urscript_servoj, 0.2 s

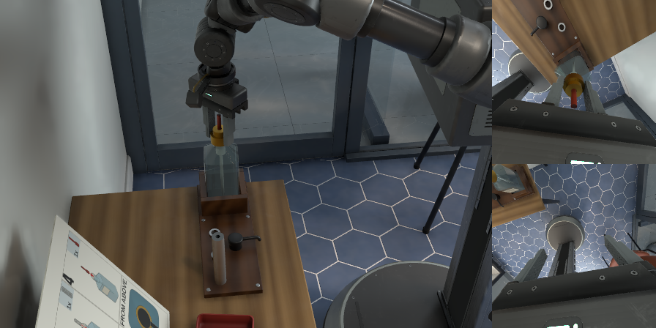R joints 135 36 -87 139 -79 46 -161, 328 -205 393, 0 0 -100, 0 -100 0, 110. L joints 117 -4 -129 89 -50 27 -129, 536 27 186, 0 0 -100, 74 -67 0, 37. Torso joints 705. Base. Camera 513 1070 964, -2 -77 -63, -100 4 -2
servoj([2.3608, 0.6250, -1.5099, 2.4202, -1.3775, 0.8072, -2.8125]) # right
rq_move(0) # right
servoj([2.0372, -0.0625, -2.2431, 1.5597, -0.8734, 0.4679, -2.2468]) # left
rq_move(170) # left
set_torso([0.705])
set_base([0.000, 0.000, 0.0000])

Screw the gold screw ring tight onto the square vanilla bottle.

servoj([2.0369, -0.0629, -2.2435, 1.5588, -0.8731, 0.4682, -2.2473]) # left
rq_move(136) # left
set_base([0.000, 0.000, -0.0002])
